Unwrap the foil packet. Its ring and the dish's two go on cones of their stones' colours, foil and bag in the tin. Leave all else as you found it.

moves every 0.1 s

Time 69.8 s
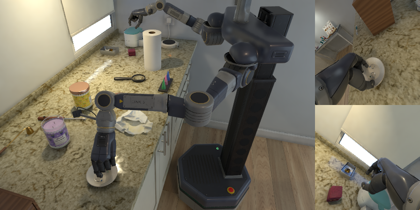C538 R457622634460591509411459520016t515525624i515568625m506544574r490540566l479539560e571622625 L453663369500600500505500600026t516483624i515425626m506457574r490460566l479460559e533612388

L501509499500498500500t500491500i500512500
L501511500t500492500i500505500
L501512500t500492500i500505500
L502508500t500499500i500505499
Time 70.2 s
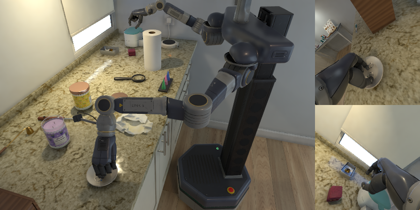C538 R457622634460591509411459520016t515525624i515568625m506544574r490540566l479539560e571622625 L452666368500600499504501600013t516473624i515434626m507457574r490460566l479460559e533614389

Lt500496499i501509498m500500497r500500497l500500498
L501505500t500496499i501509498
Lm500500497r500500497l501500497
Lt500497499m500500497r500500497
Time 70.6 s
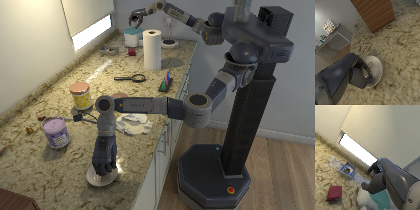C538 R458622634460591508411459520016t515525624i515568625m506544574r490540566l479539560e571622625 L452667369500600500504500600006t515471623i516442624m507457571r490460563l479460556e533615389

L502505497500499499500t500497499m500500497l500500498
L502507495m500500497r500500497l500500498
Lm500500497l500500498
Lm500500497r500499498l500499498
